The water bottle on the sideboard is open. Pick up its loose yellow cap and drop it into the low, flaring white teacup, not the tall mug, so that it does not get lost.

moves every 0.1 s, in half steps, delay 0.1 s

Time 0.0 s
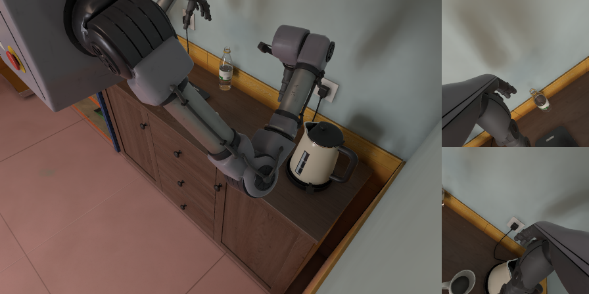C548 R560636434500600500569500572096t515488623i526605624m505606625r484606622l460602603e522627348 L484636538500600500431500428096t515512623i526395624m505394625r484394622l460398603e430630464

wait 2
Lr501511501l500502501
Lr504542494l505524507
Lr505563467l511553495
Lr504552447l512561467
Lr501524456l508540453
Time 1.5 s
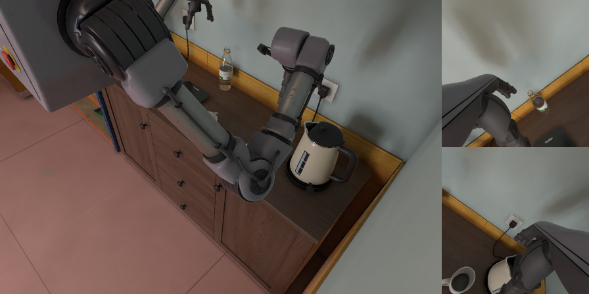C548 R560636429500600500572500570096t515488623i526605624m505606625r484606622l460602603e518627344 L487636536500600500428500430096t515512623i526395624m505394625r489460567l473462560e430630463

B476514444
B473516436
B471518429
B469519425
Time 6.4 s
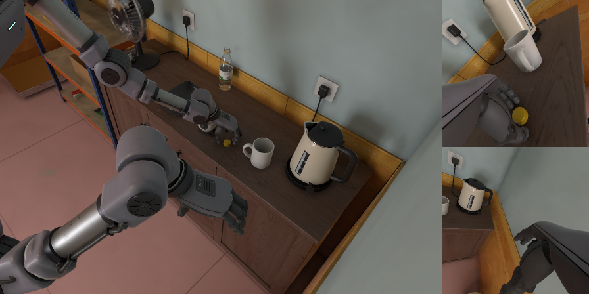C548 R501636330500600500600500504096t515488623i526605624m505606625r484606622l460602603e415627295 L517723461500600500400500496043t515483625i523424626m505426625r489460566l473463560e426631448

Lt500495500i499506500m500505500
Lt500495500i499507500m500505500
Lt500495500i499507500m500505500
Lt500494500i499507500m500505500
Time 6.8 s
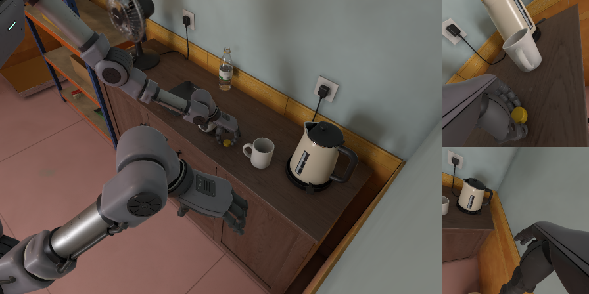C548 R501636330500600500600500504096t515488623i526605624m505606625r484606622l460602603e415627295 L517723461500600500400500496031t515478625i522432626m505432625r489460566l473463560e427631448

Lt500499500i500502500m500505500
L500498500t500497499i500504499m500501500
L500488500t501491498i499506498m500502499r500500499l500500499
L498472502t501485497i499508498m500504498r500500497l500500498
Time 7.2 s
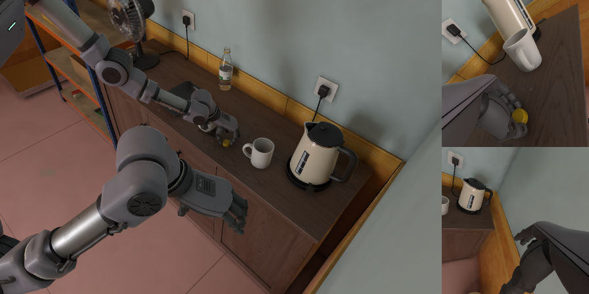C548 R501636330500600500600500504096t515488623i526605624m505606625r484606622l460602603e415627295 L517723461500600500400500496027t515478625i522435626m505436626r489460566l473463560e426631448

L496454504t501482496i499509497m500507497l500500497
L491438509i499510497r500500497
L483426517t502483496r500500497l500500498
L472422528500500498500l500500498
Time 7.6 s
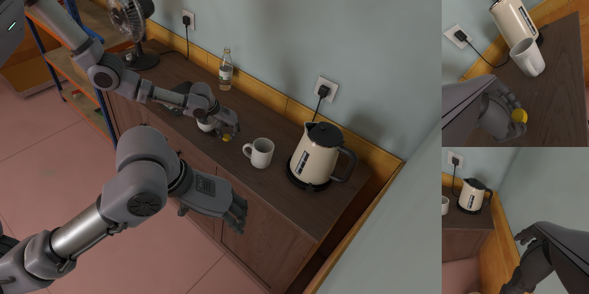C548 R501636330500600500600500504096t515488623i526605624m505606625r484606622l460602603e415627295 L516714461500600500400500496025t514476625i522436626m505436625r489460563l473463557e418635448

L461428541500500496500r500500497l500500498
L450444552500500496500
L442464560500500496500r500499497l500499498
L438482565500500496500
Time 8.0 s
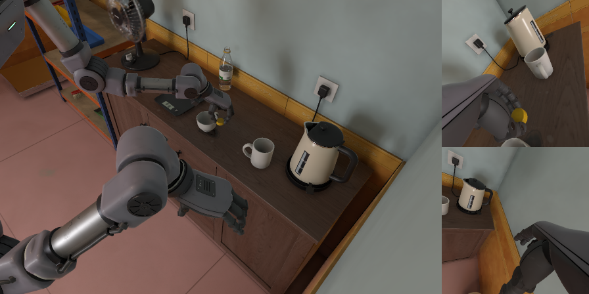C548 R501636330500600500600500504096t515488623i526605624m505606625r484606622l460602603e415627295 L508700469503600500400503496025t515476625i522436626m505436625r489460560l473463555e404641452

L444504558500500496500
L457520545500500496500r500499498l500499498
L474528526
L489526513
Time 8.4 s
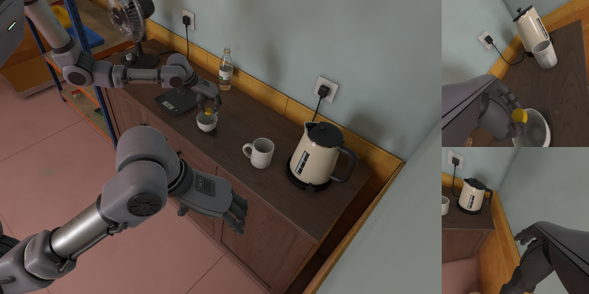C548 R501636330500600500600500504096t515488623i526605624m505606625r484606622l460602603e415627295 L497699481506600500400506496025t515476625i522436626m505436625r488459557l473461553e392643463

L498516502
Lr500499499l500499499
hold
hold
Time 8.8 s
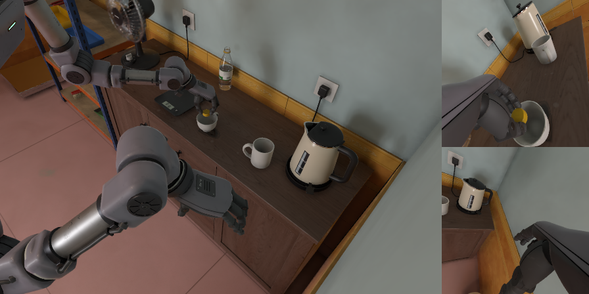C548 R501636330500600500600500504096t515488623i526605624m505606625r484606622l460602603e415627295 L495703483506600500400506496025t515476625i522436626m505436625r488458556l472460551e391643464

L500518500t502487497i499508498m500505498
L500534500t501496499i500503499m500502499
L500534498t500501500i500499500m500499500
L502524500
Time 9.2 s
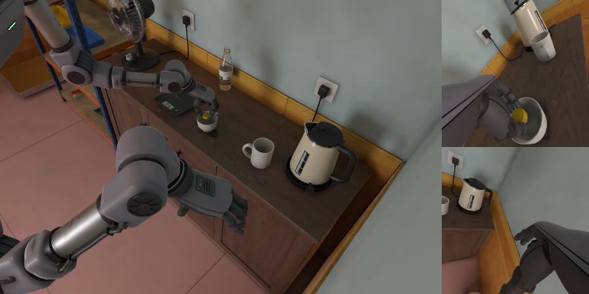C548 R501636330500600500600500504096t515488623i526605624m505606625r484606622l460602603e415627295 L495707483506600500400506496026t515477625i522436626m505436625r488457555l472460551e391643463

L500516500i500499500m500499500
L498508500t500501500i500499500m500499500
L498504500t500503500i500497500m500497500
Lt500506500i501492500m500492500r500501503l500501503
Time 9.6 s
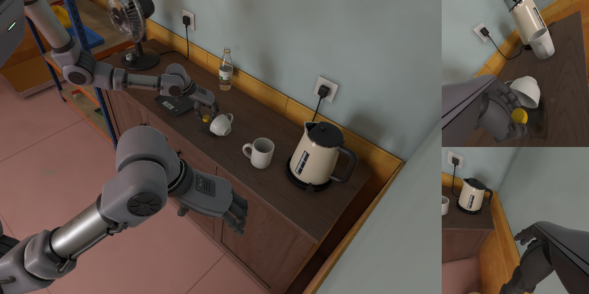C548 R501636330500600500600500504096t515488623i526605624m505606625r484606622l460602603e415627295 L495710483506600500400506496029t515478625i522434626m505434625r488457555l472460551e393642463

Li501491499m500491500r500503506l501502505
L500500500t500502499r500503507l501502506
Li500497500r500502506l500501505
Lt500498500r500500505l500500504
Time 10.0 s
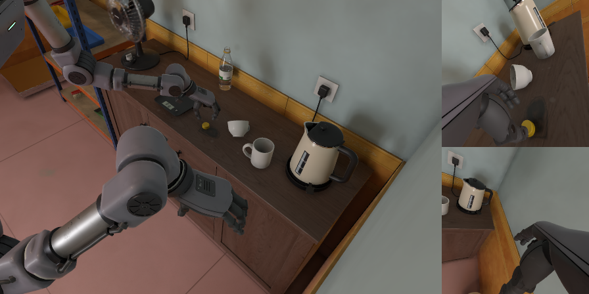C548 R501636330500600500600500504096t515488623i526605624m505606625r484606622l460602603e415627295 L495710483506600500400506496042t515483625i523425625m505426625r489460561l473462555e393642463

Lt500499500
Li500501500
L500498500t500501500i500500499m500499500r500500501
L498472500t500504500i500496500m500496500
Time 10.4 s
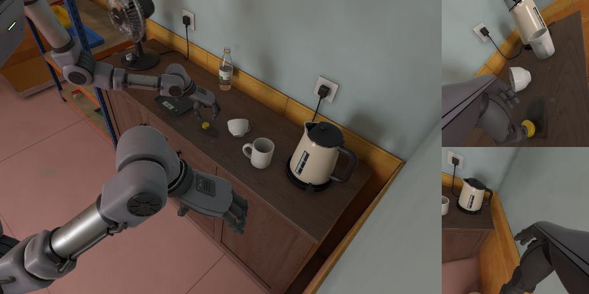C548 R501636330500600500600500504096t515488623i526605624m505606625r484606622l460602603e415627295 L495710483506600500400506496042t515481624i523425626m505425625r489460565l473462559e393642463

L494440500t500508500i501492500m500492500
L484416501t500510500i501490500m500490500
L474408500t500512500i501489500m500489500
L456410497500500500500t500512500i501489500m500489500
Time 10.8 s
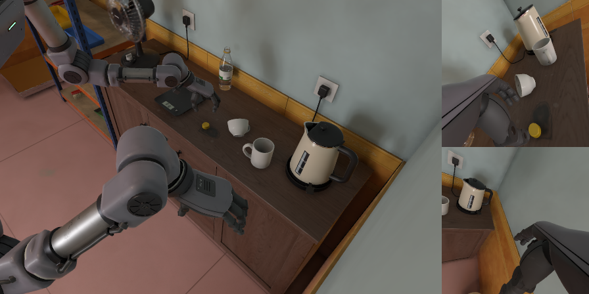C548 R501636330500600500600500504096t515488623i526605624m505606625r484606622l460602603e415627295 L493697483506600500400506495058t515490624i524416625m505416625r489460566l473462559e388643464

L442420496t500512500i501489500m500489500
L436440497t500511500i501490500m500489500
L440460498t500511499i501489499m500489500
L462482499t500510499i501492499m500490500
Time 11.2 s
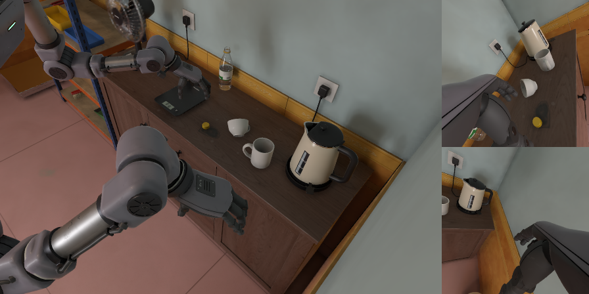C548 R501636330500600500600500504096t515488623i526605624m505606625r484606622l460602603e415627295 L481682482506600501400507495087t515504624i525402626m505402625r489460566l473462559e375642469

L486494499i501494499
hold
hold
hold
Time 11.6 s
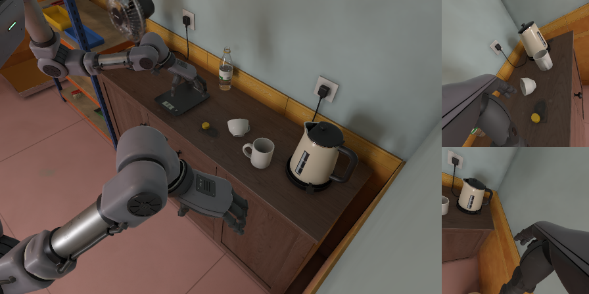C548 R501636330500600500600500504096t515488623i526605624m505606625r484606622l460602603e415627295 L478680482506600500400506496096t515512623i526394624m505394625r489460566l473462559e370641471

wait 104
R500506500 L500506500
R500518500e500518500 L500518500e500518500
R500536500e500536500 L500534500e500536500
R498548500e498546500 L500548500e500544500
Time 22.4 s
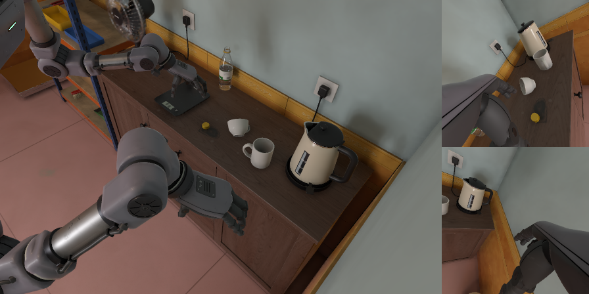C548 R501637330500600500600500504096t515488623i526605624m505606625r484606622l460602603e414628295 L478681482506600500400506496096t515512623i526394624m505394625r489460566l473462559e370642471

R500552500e496546500 L500552500e500544498
R500548500e498544500 L500548500e498544498
R500544500e500544500 L500544500e498544500
R500538500e502542500 L500540500e498542500
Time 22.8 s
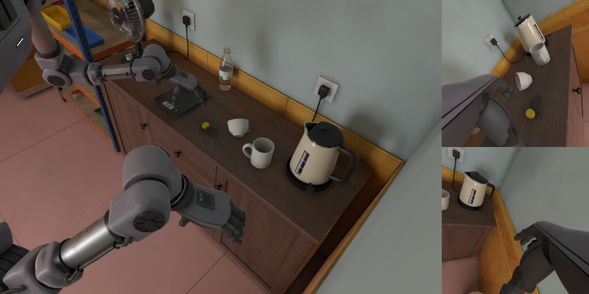C548 R501649330500600500600500504096t515488623i526605624m505606625r484606622l460602603e414638295 L478692482506600500400506496096t515512623i526394624m505394625r489460566l473462559e370652471

R500532500e506538498 L500532500e500542502
R500518500e506526498 L500518500e500530504
hold
hold
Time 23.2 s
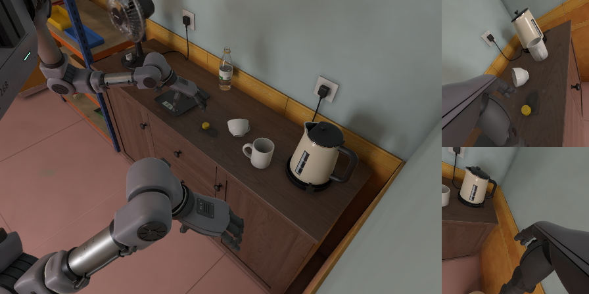C548 R501655330500600500600500504096t515488623i526605624m505606625r484606622l460602603e415645295 L477699482506600500400506496096t515512623i526394624m505394625r489460566l473462559e370660471

hold
hold
hold
hold
L514506503t500496502
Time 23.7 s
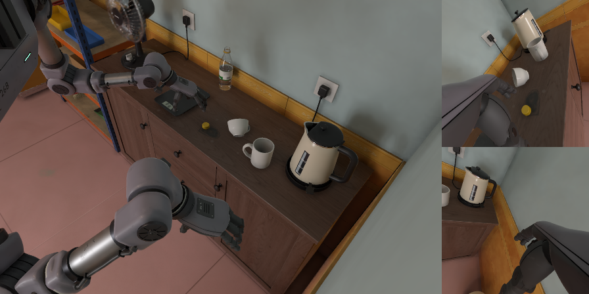C548 R501655330500600500600500504096t515488623i526605624m505606625r484606622l460602603e415645295 L478699482506600500400506496096t515512623i526394624m505394625r489460566l473462559e370660471

L528514506t500489502i500504501m500504500
L545520511500498502500t500486502i499507501m500507500
L551524512500496504500t500486501i499510501m500510500
L549528511500494504500t500490500i499510500m500511500
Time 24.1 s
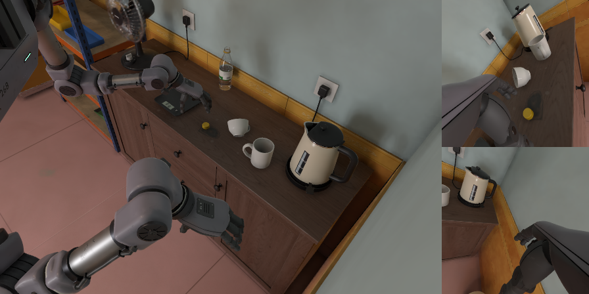C548 R501655330500600500600500504096t515488623i526605624m505606625r484606622l460602603e415645295 L484702484505600500400505495086t515501625i525400626m505399625r489460566l473462559e376661470

L545530509500494504500t500492500i499510500m500511500
L533532508500494506500t500497500i499510500m500511500
L523528506500496506500t500496500i500501500m500501500
L512524503500496502500t500491499i500501500m500501499r500500499l500500499
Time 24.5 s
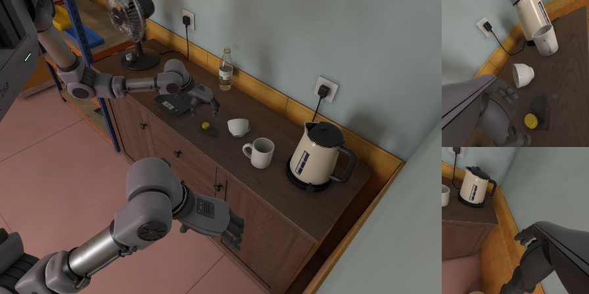C548 R501655330500600500600500504096t515488623i526605624m505606625r484606622l460602603e415645295 L493709485501600500400501490064t515492625i524413626m505413625r489460566l473462559e388661467

R500500500 L506516502500498500500t500499500i500501500m500502500r500500501l500501500
L500510500t500501500i500501500m500503500r500499500
Lt501496500i500505500m500506500r500500499l500500499
Lt500502500i500503500m500502500r500500499l500500501
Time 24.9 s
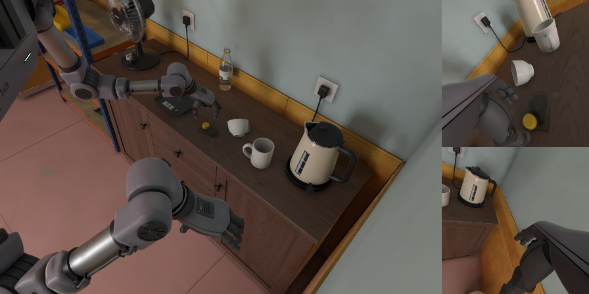C548 R501655330500600500600500504096t515488623i526605624m505606625r484606622l460602603e415645295 L494711486500600500401500489061t515489625i524413626m505414625r489460566l473463559e391661466

Lr500501500
L500502500t500500499m500501500r500500501l500500501
L500520500t500496500i500504500m500505500
L500540500
L500546500t500495500i500504500m500505500
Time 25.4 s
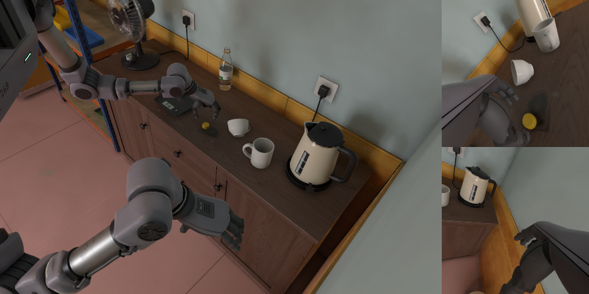C548 R501655330500600500600500504096t515488623i526605624m505606625r484606622l460602603e415645295 L494713486500600500401500489056t515487624i524416626m505417625r489460566l473462560e391661466

L500540500t500496500i500505500m500505500
L500530500t500496500i500505500m500505500
L500522500t500496500i500505500m500505500
L500514500t500496500i499506500m500505500
